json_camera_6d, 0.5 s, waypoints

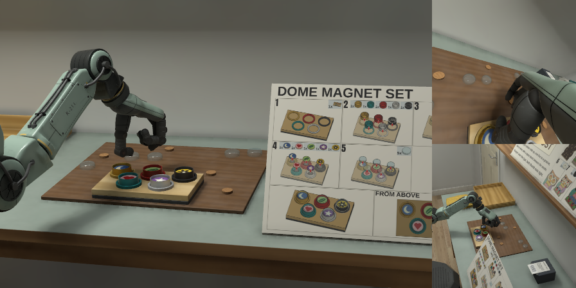R -173 24 1675, 3 95 31, 77 -22 60, 25, tips 22 25 128, 22 88 131, 8 52 89, -13 48 79. Base. Camera 622, -3 -95 -32
{"arm": {"position": [-0.173, 0.024, 1.675], "rotation": [-0.634, -0.227, 0.739, 0.773, -0.218, 0.596], "gripper": 0.025, "thumb": [0.022, 0.025, 0.128], "index": [0.022, 0.088, 0.131], "middle": [0.008, 0.052, 0.089], "ring": [-0.013, 0.048, 0.079]}, "base": [0.000, 0.000, 0.000]}

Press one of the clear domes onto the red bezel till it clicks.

{"arm": {"position": [-0.154, 0.011, 1.782], "rotation": [-0.798, -0.176, 0.577, 0.603, -0.273, 0.750], "gripper": 0.025, "thumb": [0.022, 0.025, 0.129], "index": [0.022, 0.088, 0.131], "middle": [0.008, 0.052, 0.089], "ring": [-0.013, 0.048, 0.080]}, "base": [0.001, 0.000, 0.000]}
